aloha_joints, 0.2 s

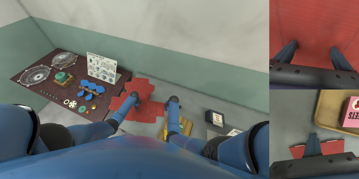R joints 13 5 79 0 -84 -99, 446 -300 12, 0 0 -100, -100 7 0, 0. L joints -25 14 67 9 -78 -70, 466 -8 17, -1 -17 -98, 100 -6 0, 94. Torso joints 777. Base. Camera 95 5 911, 54 4 -84, 7 -100 0
[-0.443, 0.244, 1.177, 0.166, -1.360, -1.218, 1.00, 0.225, 0.082, 1.382, -0.002, -1.469, -1.726, 0.00, 0.777, 0.000, 0.000, 0.000]

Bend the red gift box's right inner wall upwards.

[-0.439, 0.252, 1.133, 0.172, -1.325, -1.236, 1.00, 0.212, 0.090, 1.364, -0.002, -1.462, -1.714, 0.00, 0.776, 0.000, 0.000, 0.000]
